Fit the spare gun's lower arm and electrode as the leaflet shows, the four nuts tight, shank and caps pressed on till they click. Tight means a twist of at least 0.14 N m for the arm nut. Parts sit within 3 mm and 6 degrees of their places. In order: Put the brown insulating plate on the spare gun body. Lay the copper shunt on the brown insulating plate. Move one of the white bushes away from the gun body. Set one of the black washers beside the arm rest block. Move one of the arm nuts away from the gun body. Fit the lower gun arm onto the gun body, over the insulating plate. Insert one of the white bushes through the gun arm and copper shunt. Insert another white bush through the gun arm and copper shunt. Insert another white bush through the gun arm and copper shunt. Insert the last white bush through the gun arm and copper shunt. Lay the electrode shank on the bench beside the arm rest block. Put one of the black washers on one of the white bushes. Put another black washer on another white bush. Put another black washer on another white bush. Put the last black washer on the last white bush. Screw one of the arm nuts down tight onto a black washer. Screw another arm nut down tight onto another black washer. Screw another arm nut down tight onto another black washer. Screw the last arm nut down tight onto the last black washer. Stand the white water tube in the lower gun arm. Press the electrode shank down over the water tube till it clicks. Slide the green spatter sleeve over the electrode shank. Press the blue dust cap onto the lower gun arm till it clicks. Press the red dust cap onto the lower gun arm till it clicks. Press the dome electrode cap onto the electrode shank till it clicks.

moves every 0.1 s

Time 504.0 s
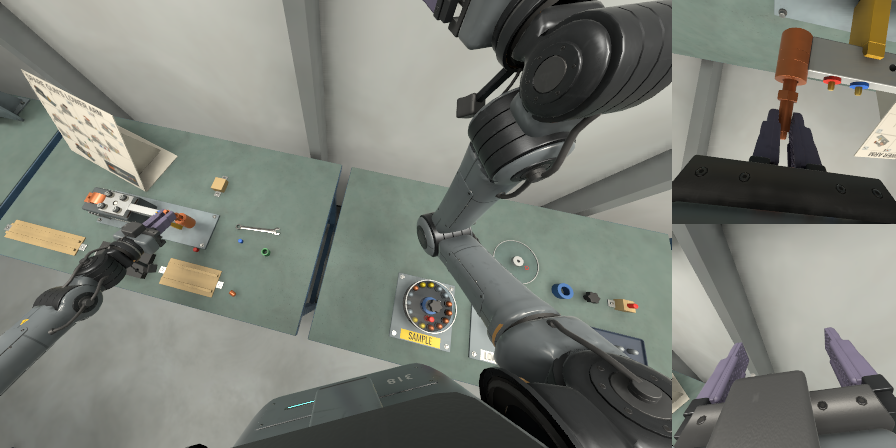C571 R537540347480514597598500521094e559622286 L372661314522547586403500524015e361582193

L500505500
L500505500
L500505500
L500504500
hold
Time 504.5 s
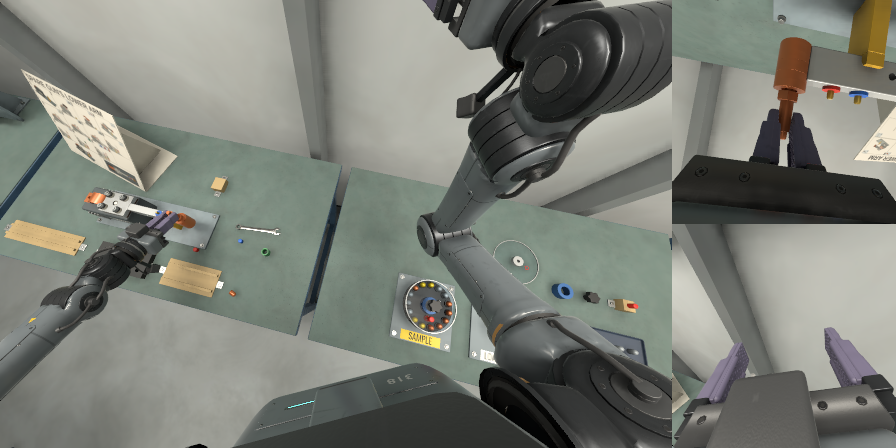C571 R537540347480514597598500521094e559622286 L373664314522547586403500524015e362584194

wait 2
L500501499
L500502499
L500503500
L500504499
L500505499
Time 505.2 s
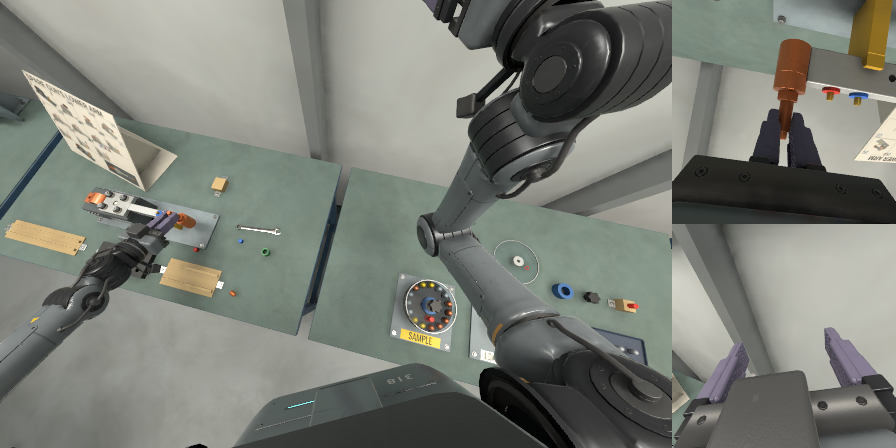C571 R537540347480514597598500521094e559622286 L373664314522546586403500525015e362584194

L500507499
L500508499
L500509499
hold
hold
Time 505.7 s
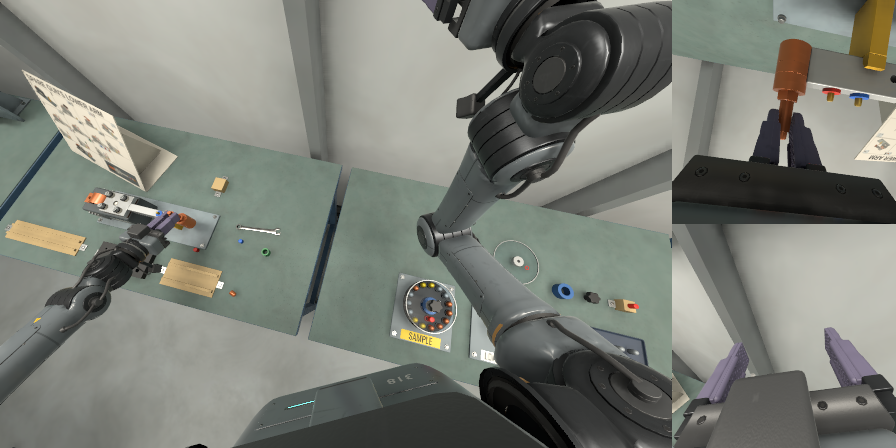C571 R537541347480514597598500521094e559622286 L373665314522545586403500525015e362585194

hold
L500505499
L500501500
L500499500
hold
L500498500
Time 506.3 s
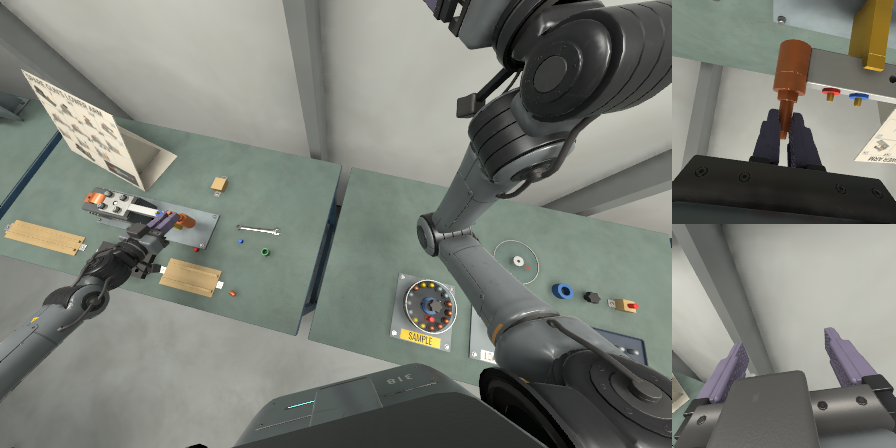C571 R537540347480514597598500521094e559622286 L373665314522547586403500525015e362585194

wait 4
L500500500
hold
hold
hold
L500500500500500500510
L500500500500500500508
hold
hold
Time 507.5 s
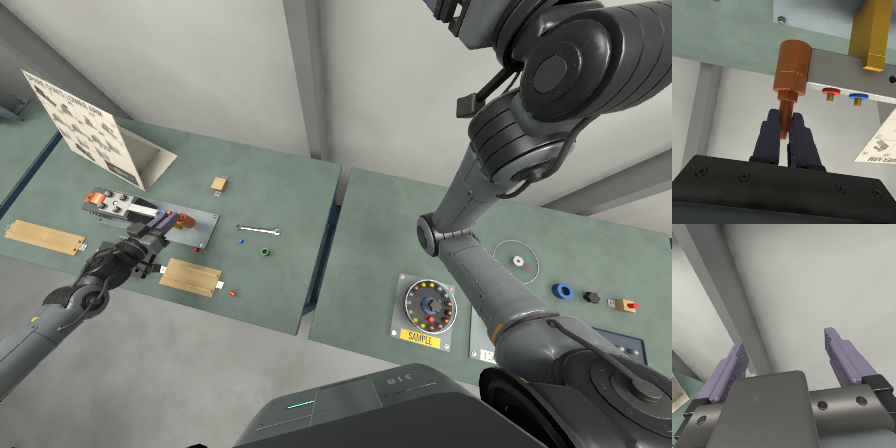C571 R537540347480514597598500521094e559622286 L373665314522547586403500525018e362585194

hold
hold
L500498500
L499492500
L500483499
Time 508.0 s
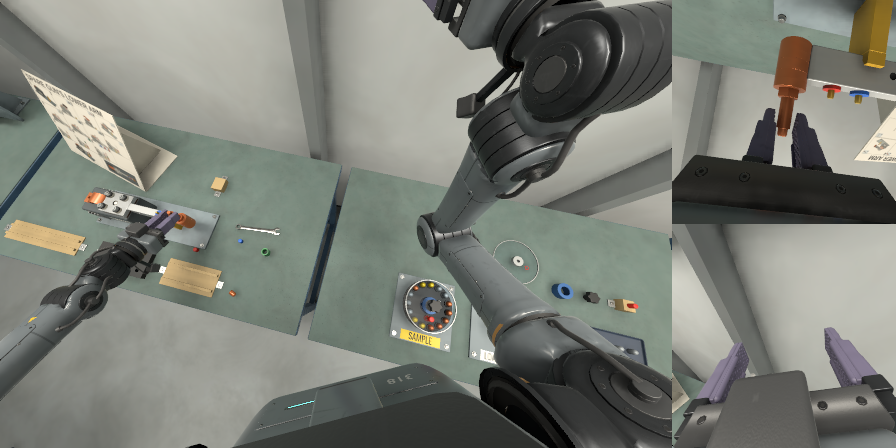C571 R537540347480514597598500521094e559622286 L372663314522547586403500524023e361584194

L504471498498503501500
L514470496494511502515
L532485490488525505500
L546504483483536509500
L551515480482541512500
